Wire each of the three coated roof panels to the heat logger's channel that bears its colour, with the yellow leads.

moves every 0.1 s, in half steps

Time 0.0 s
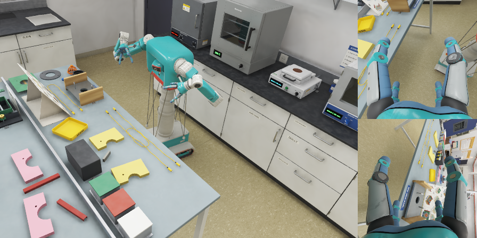C538 R415747746510551415417457465126t500427623i572500623m500572623r428500623e391780829 L510756649425562524496460591126t500573623i573500623m500427623r427500623e591774667

R501498502t500498499i499500500m500499500r501500500 L500498500
Rt500486492i492500501m500492501r508500501
Rt500476483i475500505m500475505r525500505
Rt500478484i471500505m500471505r529500505
Ri471500502m500471502r529500502
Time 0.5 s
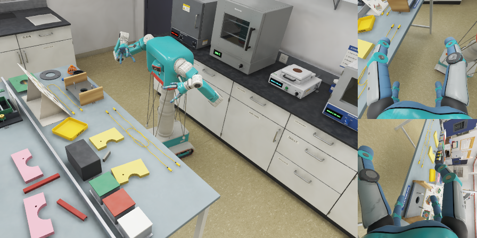C538 R415747746510551415417457465126t500407610i554500627m500554627r446500627e391780829 L510756649425562524496460591126t500573623i573500623m500427623r427500623e591774667

Ri472500499m500472499r528500499
Ri474500497m500472495r526500497
Ri478500497m500473493r522500497
Ri482500496m500474490r518500496
Ri488500497m500476487r512500497
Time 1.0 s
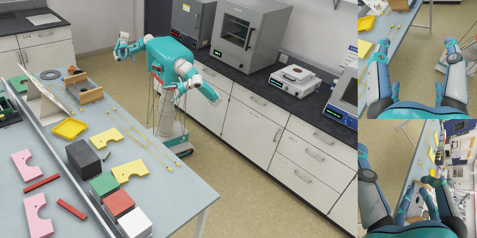C538 R415747746510551415417457465095t500402606i517500624m500510620r483500624e391780829 L510756649425562524496460591126t500573623i573500623m500427623r427500623e591774667

Rm500478485
Rm500480483
Rm500482482
Rm500487483
Rm500492486
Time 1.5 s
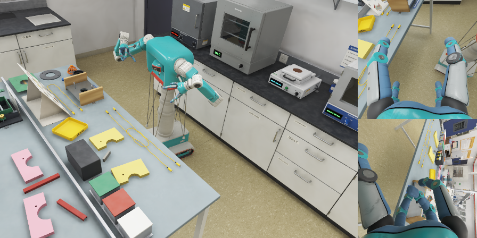C538 R415747746510551415417457465068t500402606i512500623m500484596r488500623e391780829 L510756649425562524496460591126t500573623i573500623m500427623r427500623e591774667

Rm500497489
R500496500m500499490
Rm500500491
R503496500m500501491
hold
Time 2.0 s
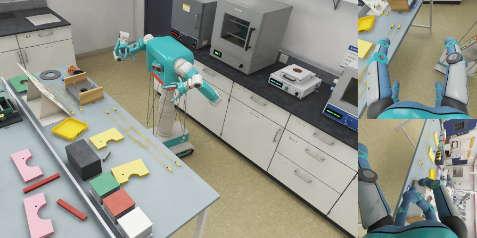C538 R415747746510551415417457465066t500402606i512500623m500482581r488500623e390780828 L510756649425562524496460591126t500573623i573500623m500427623r427500623e591774667

hold
hold
R499496498498500501500
R493494495497500502500
R490490490494500505500e498498507
R483488485489502509500e497494515
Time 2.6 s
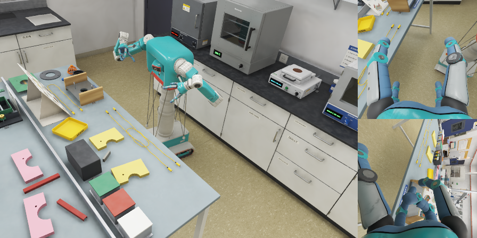C538 R413745744509548413418454466067t500402606i512500623m500483579r488500623e390780829 L510756649425562524496460591126t500573623i573500623m500427623r427500623e591774667

R477484480486502511500e496494518
R469480476484504515500e495494517
R462476474480504520500e495492519 L501498502
R458474472477504526500e494490525
R451474473473506531500e497488528
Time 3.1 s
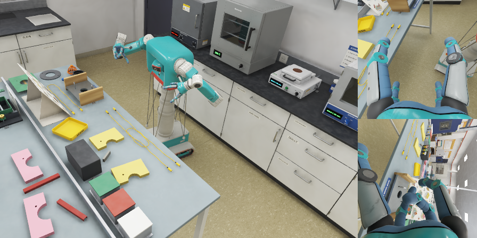C538 R404741738500535406426437477067t500402606i512500623m500483579r488500623e389777834 L510756649425562524496460591126t500573623i573500623m500427623r427500623e591774667

R445470475473506537500e496488531
R440468478473508544500e496484534
R434468483474508551500e496480537
R431470490474510558500e496478541
R431470496478510566500e496478541
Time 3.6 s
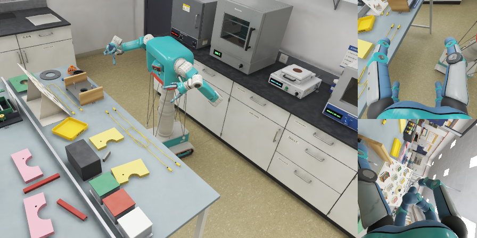C538 R386732733483508402459409500067t500402606i512500623m500483579r488500623e388772843 L510756649425562524496460591126t500573623i573500623m500427623r427500623e591774667

R431472503480510572500e498474542
R433476512483512579500e500472546
R436482522488512585500e503468549
R438488531494512593500e504464550
R440498540501512598500
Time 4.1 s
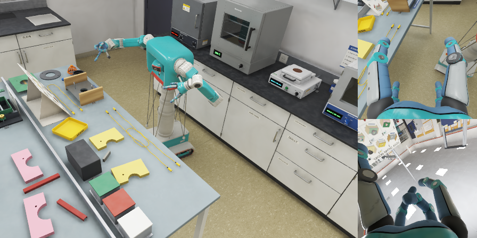C538 R366727738479479404542410510067t500402606i512500623m500483579r488500623e388764856 L510756649425562524496460591126t500573623i573500623m500427623r427500623e591774667

R441508551507514603500
R441518564514514609500
R438530577523512614500
R433540593533510617500e524434563
R431546610541508618500e528432559
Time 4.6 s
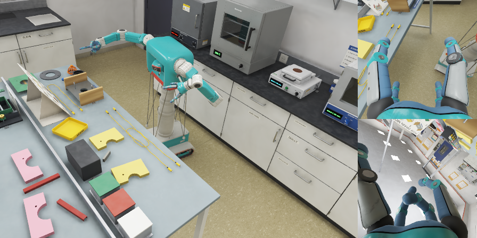C538 R349735759490485402599492491067t500402606i512500623m500483579r488500623e392750872 L510756649425562524496460591126t500573623i573500623m500427623r427500623e591774667

R432550630547506615500e534432557
R434552646555502609500e539432553
R441550658559496598500e543436548
R450542666562492586500e541440539
R462534672561490571500e547442537
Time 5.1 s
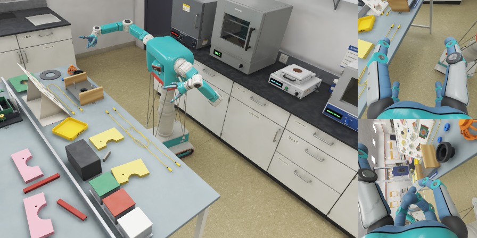C538 R333749801486529405566574513067t500402606i512500623m500483579r488500623e403732885 L510756649425562524496460591126t500573623i573500623m500427623r427500623e591774667

R473524673560488560500e543446529
R486516666558488548500
R495508656554488536500
R504502642547488527500
R511496624540490519500
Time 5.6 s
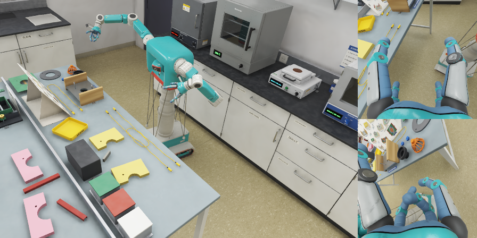C538 R331753844478565427534575557067t500402606i512500623m500483579r488500623e414720891 L510756649425562524496460591126t500573623i573500623m500427623r427500623e591774667

R513492601533492512500
R513492579525494509500
R510494555517496505500
R507494532510496503500
hold
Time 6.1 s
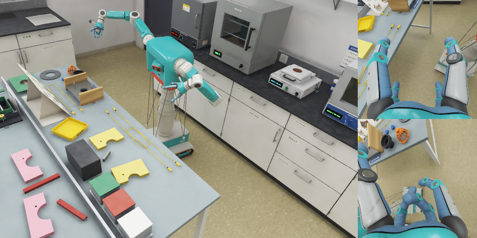C538 R334752860477575438527566570067t500402606i512500623m500483579r488500623e419715893 L510756649425562524496460591126t500573623i573500623m500427623r427500623e591774667

hold
hold
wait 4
B500500502
B501500508
R500498500 B503500517
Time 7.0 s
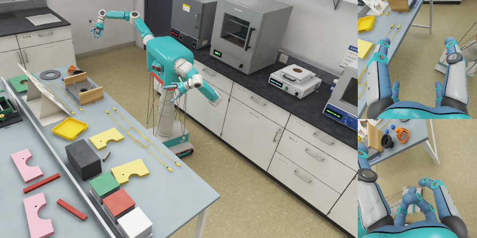C538 R334752860477575438527566570067t500402606i512500623m500483579r488500623e418716892 L511756649425562524496460591126t500573623i573500623m500427623r427500623e592774667

B505500527
R498498497 L502498499 B506501537
L502498499 B507501545
R500498497 B509502552
B510503558
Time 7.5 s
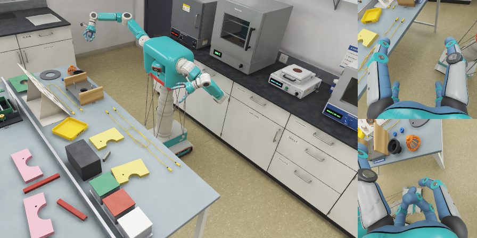C538 R321752834485575436517566573067t500402606i512500623m500483579r488500623e400716878 L525756650423562514484460590126t500573623i573500623m500427623r427500623e602774679

R499498496 B511503564
B512504568
L501498502 B513505571
B514506572
B514507573
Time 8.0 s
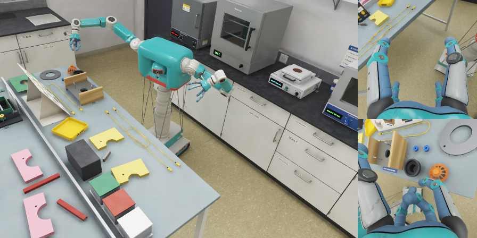C538 R306752778503575434497566575067t500402606i512500623m500483579r488500623e370716843 L552756657422562492460460582126t500573623i573500623m500427623r427500623e619774705

B514509572
L502498499 B515510572
B515511573
B515512571
B515513569
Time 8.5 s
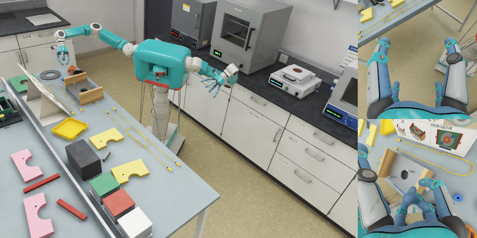C538 R308752715523575438474566571067t500402606i512500623m500483579r488500623e349716796 L579756672428562469437460566126t500573623i573500623m500427623r427500623e628774739

B516515565
B516516558
B515516552
B514517545
R500498503 L500498500 B512518537
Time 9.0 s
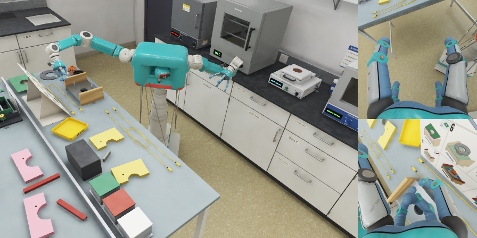C538 R325752660539575447456566561067t500402606i512500623m500483579r488500623e343716749 L597756692439562451422460547126t500573623i573500623m500427623r427500623e627774769

L500500497 B510519531
B508520525
R498498501 B507521519
B505521512
R500498503 B503522505
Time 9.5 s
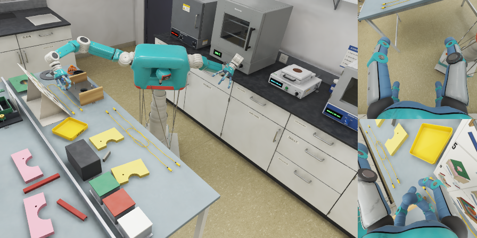C538 R337752636545575452449566556067t500402606i512500623m500483579r488500623e345716727 L604756700445562444417460537126t500573623i573500623m500427623r427500623e624774781

L498496501 B501522501
hold
hold
R500498500
hold
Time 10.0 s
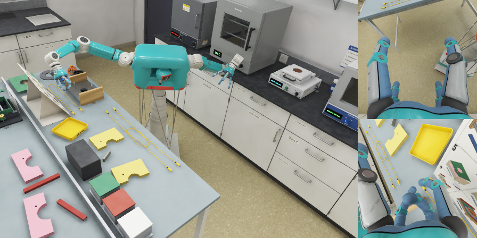C538 R337752636545575452449566555067t500402606i512500623m500483579r488500623e345715727 L604756700445562444417460537126t500573623i573500623m500427623r427500623e624774780

hold
R499518506500504500500 B500500500
R499540508499508498500
R499560511499514498500
R497570515497520500500
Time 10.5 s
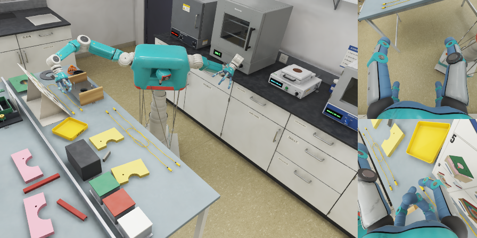C538 R336760637542575449453566558067t500402606i512500623m500483579r488500623e345713730 L604756699445562444417460538126t500573623i573500623m500427623r427500623e624774780

R498582517496524498500
R500586516498526497500 L501498502
R497580515499522498500
R497566512497518500500
R497554510497512500500
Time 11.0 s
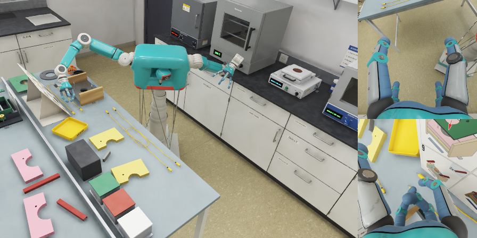C538 R335781641532573439466569565067t500402606i512500623m500483579r488500623e346712733 L604756700445562444417460538126t500573623i573500623m500427623r427500623e624774780

R499540508
R501522504500502500500
hold
hold
hold
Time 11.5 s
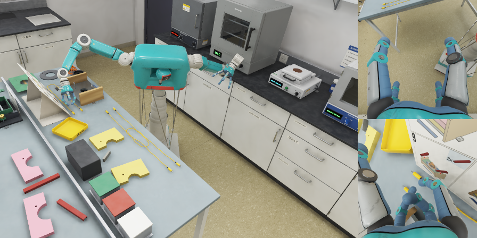C538 R335787642530572438468569565067t500402606i512500623m500483579r488500623e345713733 L604756700445562444417460538126t500573623i573500623m500427623r427500623e624774780

hold
R503520490500498500500
R508540481500496500500
R508546481500496500500
R506534488500496500500
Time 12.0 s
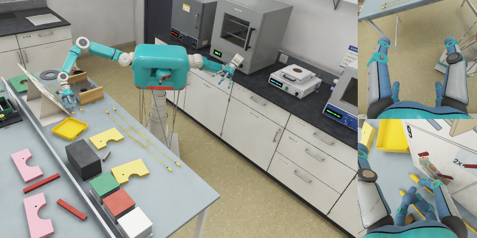C538 R336793639531573439467569565067t500402606i512500623m500483579r488500623e344718729 L604756700445562444417460538126t500573623i573500623m500427623r427500623e624774780

R502518496
hold
R500498503 L499498498
R500498503
hold
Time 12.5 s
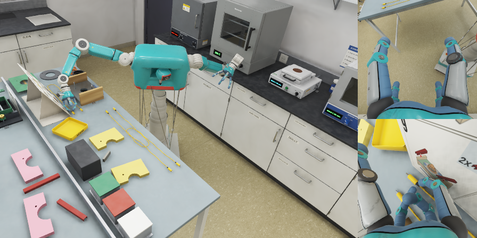C538 R337796638532573439466569564067t500402606i512500623m500483579r488500623e343719727 L604756700445562444417460537126t500573623i573500623m500427623r427500623e624774780

hold
hold
R502502499
R503508498
R503510498
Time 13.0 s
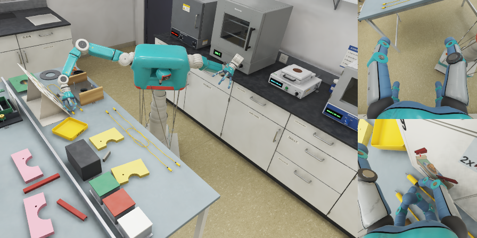C538 R337798638532573439466569564067t500402606i512500623m500483579r488500623e343720727 L604756700445562444417460537126t500573623i573500623m500427623r427500623e624774780

R503508498
R503502498
R502500496
R502498496i501500501
Ri502500501
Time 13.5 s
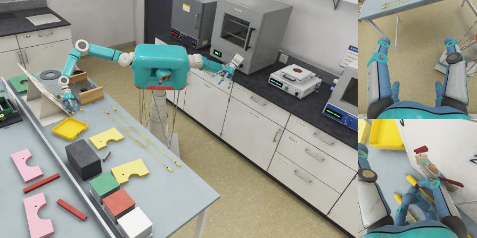C538 R338799637532573439466569564067t500402606i510500623m500483579r488500623e343721726 L604756700445562444417460537126t500573623i573500623m500427623r427500623e624774780

R500498500i504500502
hold
Ri505500502
hold
Ri505500501
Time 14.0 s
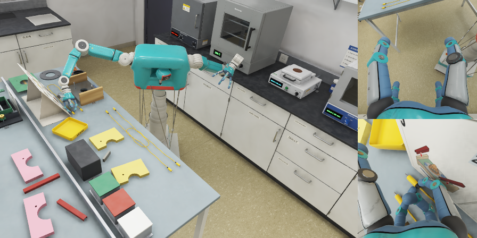C538 R338799637532573439466569564067t500402606i512500624m500483579r488500623e343721726 L604756700445562444417460537126t500573623i573500623m500427623r427500623e624774780

hold
Ri495500499r504500500
Ri496500500
Rr504500500
Rr505500499
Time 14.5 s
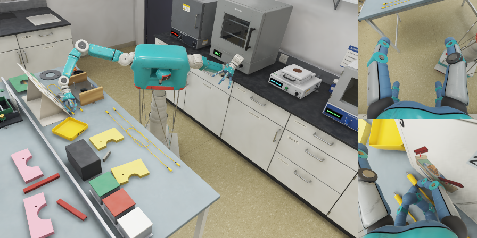C538 R338799637532573439466569564067t500402606i509500623m500483579r490500624e343721726 L604756700445562444417460537126t500573623i573500623m500427623r427500623e624774780

Ri498500500r506500498
Ri497500500r507500498
Rr508500497
Ri497500499r509500495
Rr507500496
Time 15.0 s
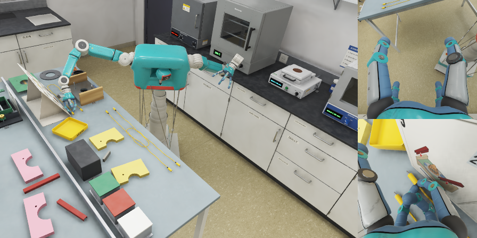C538 R338799637532573439466569564067t500402606i509500625m500483579r493500624e343721726 L604756700445562444417460537126t500573623i573500623m500427623r427500623e624774780

Rr506500497
Rr505500497
hold
hold
hold
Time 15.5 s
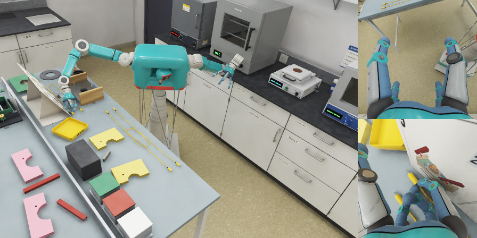C538 R338799637532573439466569564067t500402606i509500625m500483579r494500623e343721726 L604756700445562444417460537126t500573623i573500623m500427623r427500623e624774780

hold
R500498500
hold
hold
Ri494500497r502500498
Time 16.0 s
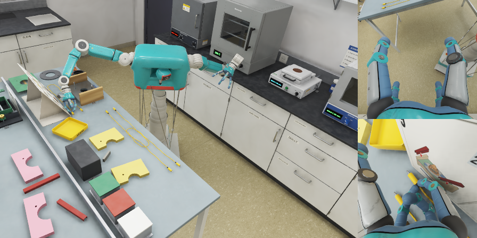C538 R338799637532573439466569564067t500402606i510500625m500483579r494500623e343721726 L604756700445562444417460537126t500573623i573500623m500427623r427500623e624774780

Ri492500496r501500499
Ri491500496
Ri491500496r503500498
Ri491500495r506500497
Rr508500496
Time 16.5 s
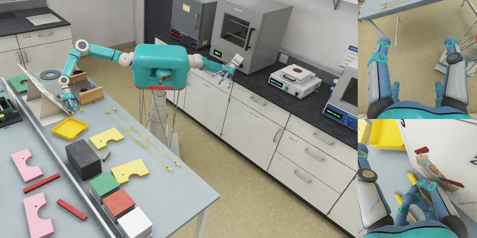C538 R338799637532573439466569564067t500402606i506500623m500483579r491500624e343721726 L604756700445562444417460537126t500573623i573500623m500427623r427500623e624774780

hold
hold
hold
hold
R500494500
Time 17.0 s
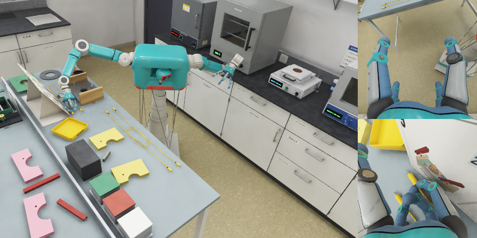C538 R338799637532573439466569564067t500402606i506500623m500483579r492500623e343721726 L604756700445562444417460537126t500573623i573500623m500427623r427500623e624774780

R500488500
R500480500
R498474504i502500501r501500500
R496468508
R494466512
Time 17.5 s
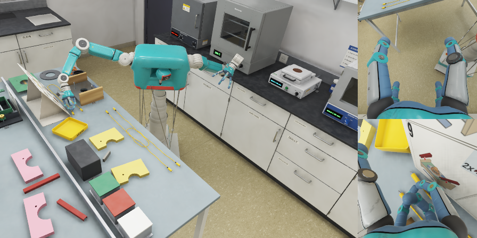C538 R337795637532573439466569564067t500402606i504500622m500483579r494500623e344718728 L604756700445562444417460537126t500573623i573500623m500427623r427500623e624774780

R492468516
R494478512i499500499
hold
hold
hold
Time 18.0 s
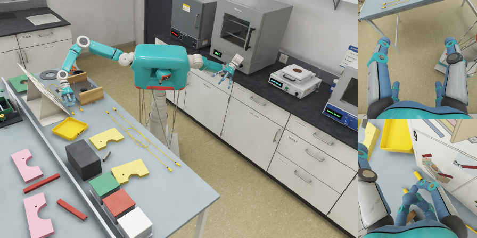C538 R336789640532573439466569564067t500402606i506500622m500483579r494500623e345715730 L604756700445562444417460537126t500573623i573500623m500427623r427500623e624774780

hold
hold
R498498501
hold
R498498501
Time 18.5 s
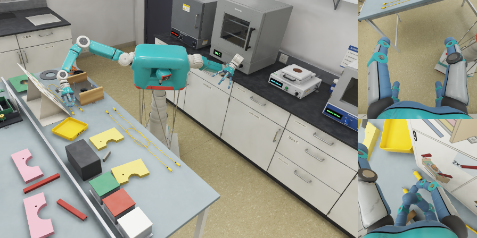C538 R336789640532573439466569564067t500402606i506500622m500483579r494500623e345715730 L604756700445562444417460537126t500573623i573500623m500427623r427500623e624774780

hold
hold
Ri504500500r496500500
hold
Ri505500501r496500500
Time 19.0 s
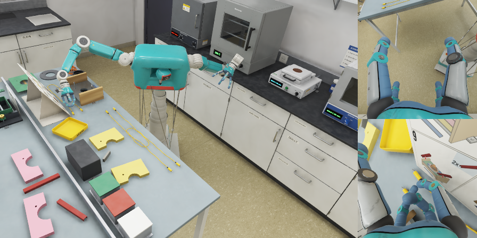C538 R336789640532573439466569564067t500402606i508500622m500483579r492500623e345715730 L604756700445562444417460537126t500573623i573500623m500427623r427500623e624774780

Ri504500501r496500501
hold
hold
Rr499500500
hold
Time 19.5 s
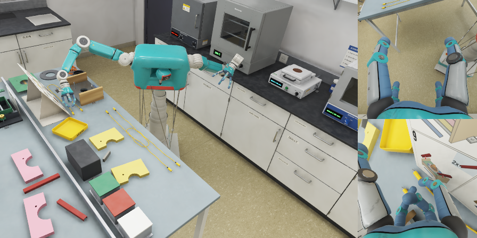C538 R336789640532573439466569564067t500402606i512500623m500483579r488500623e345715730 L604756700445562444417460537126t500573623i573500623m500427623r427500623e624774780

hold
R503514495500510500500
R507530489500520500500
R507534489500520500500
R505526493500514500500
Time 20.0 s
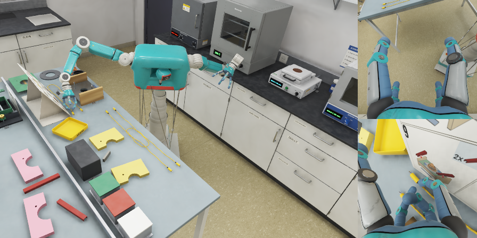C538 R337795638526573436473569567067t500402606i512500623m500483579r488500623e344716729 L604756700445562444417460537126t500573623i573500623m500427623r427500623e624774780

R503514498
hold
hold
hold
hold
R502502499
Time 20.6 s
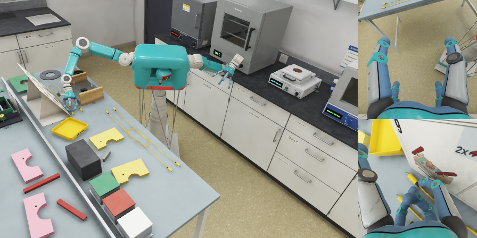C538 R337797638524573435475569568067t500402606i512500623m500483579r488500623e344717729 L604756700445562444417460537126t500573623i573500623m500427623r427500623e624774780

R502508496
R502510496
R503508498
R503502498
R502500496
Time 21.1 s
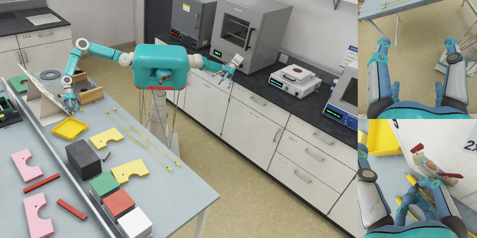C538 R338799637524573436475569568067t500402606i512500623m500483579r488500623e344719728 L604756700445562444417460537126t500573623i573500623m500427623r427500623e624774780

R502498496
hold
Ri501500501
hold
hold
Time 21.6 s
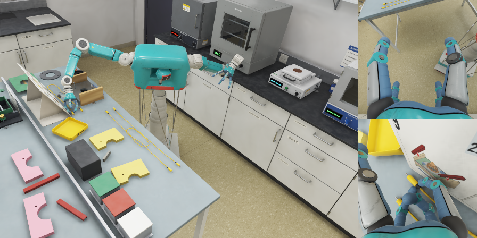C538 R338799636524573435475569568067t500402606i511500623m500483579r488500623e343719728 L604756700445562444417460537126t500573623i573500623m500427623r427500623e624774780

Ri501500501
hold
R500500500i502500501
Ri502500500
hold
hold
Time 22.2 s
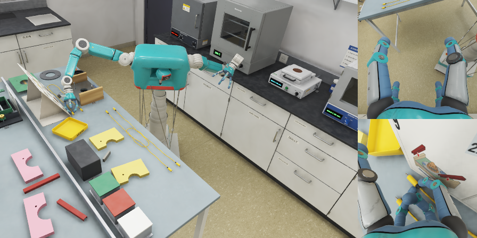C538 R338799636524573435475569568067t500402606i511500623m500483579r488500623e343719728 L604756700445562444417460537126t500573623i573500623m500427623r427500623e624774780

Ri503500500
hold
Ri503500501
hold
Ri500500502
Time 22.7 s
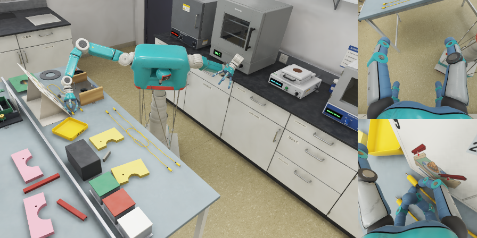C538 R338799636524573435475569568067t500402606i512500622m500483579r489500623e343719728 L604756700445562444417460537126t500573623i573500623m500427623r427500623e624774780

Ri499500501
Ri496500500r504500500
R500500500i496500500
Ri496500500r504500500
Ri496500500r505500500
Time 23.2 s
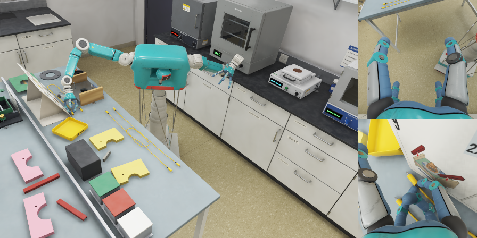C538 R338799636524572435475569568067t500402606i509500624m500483579r491500624e343719728 L604756700445562444417460537126t500573623i573500623m500427623r427500623e624774780

Ri495500499r505500499
Ri494500498r507500498
Ri491500496r509500496
hold
Rr507500496
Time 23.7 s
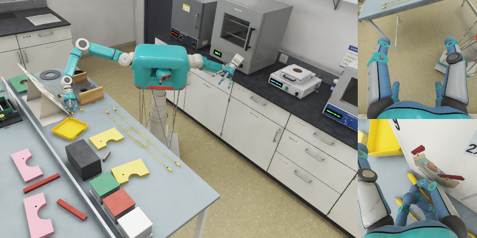C538 R338799636524572435475569568067t500402606i508500624m500483579r492500624e343719728 L604756700445562444417460537126t500573623i573500623m500427623r427500623e624774780

hold
Rr506500497
hold
Ri493500497
hold
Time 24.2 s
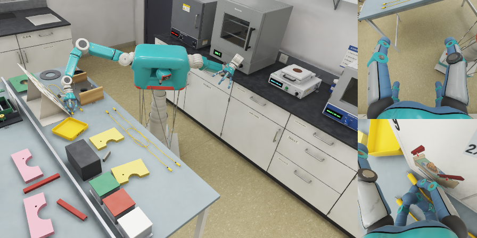C538 R338799636524572435475569568067t500402606i508500624m500483579r492500624e343719728 L604756700445562444417460537126t500573623i573500623m500427623r427500623e624774780

hold
hold
hold
Ri499500499r503500498
hold
